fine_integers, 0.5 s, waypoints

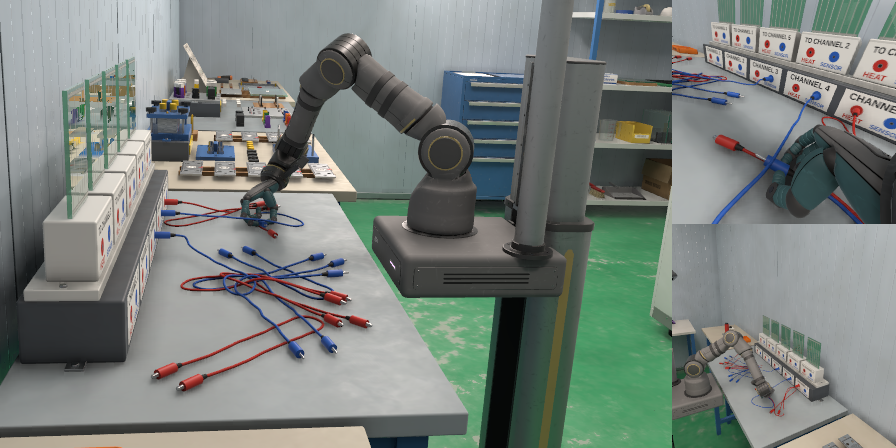R 404 -168 -1, -14 53 -84, 97 26 0, 2, tips 15 28 90, 15 49 92, 5 36 56. Base. Camera 496 1406 439, -15 -95 -26, -99 15 5
40427,-16845,-134,-16089,-20959,-4797,229,1508,2771,8993,1535,4875,9201,516,3645,5577,0,0,0

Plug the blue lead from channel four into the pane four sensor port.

40540,-17231,-155,-16165,-20890,-4761,48,1508,3565,8704,1636,4075,8804,517,3747,5349,-3,6,1
